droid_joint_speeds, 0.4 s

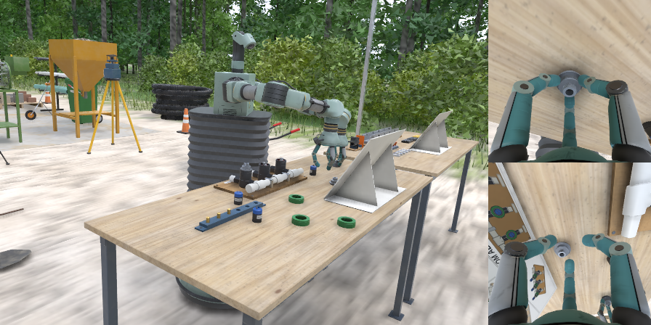R joints 97 58 -107 96 -115 94 79, 492 -371 93, -2 1 -100, -35 94 1, 47, tips 0 -31 146, 27 15 147, -28 16 147. L joints 76 6 -86 62 -136 104 -34, 579 10 24, 0 0 -100, 54 -84 0, 32, tips 0 24 146, 21 -13 146, -21 -12 147. Torso joints 349. Base. Camera 352 -2026 484, -13 96 -24, 99 14 6

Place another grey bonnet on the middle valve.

[-0.14, -0.26, 0.03, -0.33, 0.04, -0.12, 0.08, 0.67, 0.000, 0.000, 0.000, 0.000, 0.000, 0.000, 0.000, 0.000, 0.000, 0.00, 0.00, 0.00, 0.00, 0.00, 0.00, 0.00, 0.88, 0.000, -0.004, -0.002, -0.003, 0.001, -0.003, 0.005, 0.000, -0.001, 0.001, 0.000, 0.000, 0.000]
